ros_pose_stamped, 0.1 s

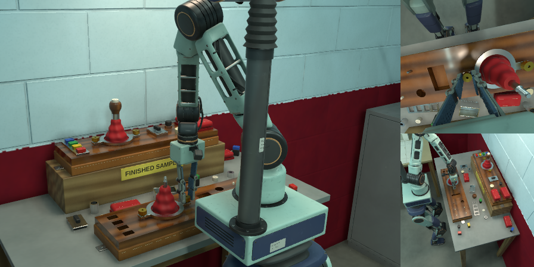R 320 44 98, 0 0 -100, -8 100 0, 25. Base. Camera -784 778 751, 77 -55 -32, -57 -82 3
pose: {position: {x: 0.3202, y: 0.0436, z: 0.0981}, orientation: {x: 0.042, y: -0.999, z: 0.000, w: 0.002}}
gripper: {position: 0.0248}
base: {forward: 0.0000, left: 0.0000, turn_left: 0.000}

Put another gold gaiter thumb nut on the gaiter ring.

pose: {position: {x: 0.3200, y: 0.0426, z: 0.0971}, orientation: {x: 0.024, y: -1.000, z: 0.004, w: 0.003}}
gripper: {position: 0.0188}
base: {forward: 0.0000, left: -0.0001, turn_left: 0.000}
